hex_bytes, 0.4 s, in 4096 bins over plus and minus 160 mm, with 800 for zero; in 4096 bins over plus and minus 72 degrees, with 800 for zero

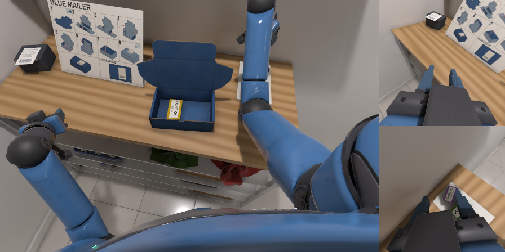R 302 446 687, 43 77 48, 66 10 -74, 65. L -445 499 341, -39 50 77, 89 0 45, 40. Base. Camera 638, 0 85 52, 100 0 0

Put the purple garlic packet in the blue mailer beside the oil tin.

6F87C5AE06687449A64FD800800800800800800933800800800
